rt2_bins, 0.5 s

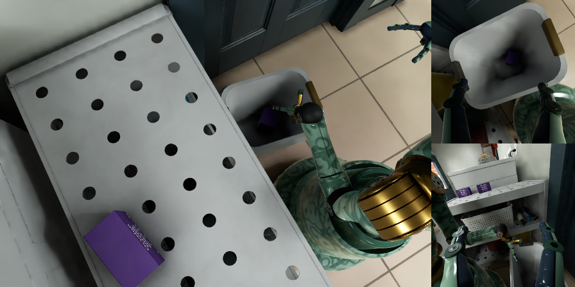R 342 -128 830, 13 99 -7, 98 -14 -16, 83, tips 0 -50 96, 0 49 97. L 389 63 511, 39 -12 -91, -58 -81 -14, 83, tips 0 49 97, 0 -49 97. Camera 216 464 1480, 19 -14 -97, -49 -87 3

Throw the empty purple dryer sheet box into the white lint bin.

1 128 128 128 128 128 128 0 128 128 128 128 128 128 128 128 128 128 128 128 0 128 128 128 128 128 128
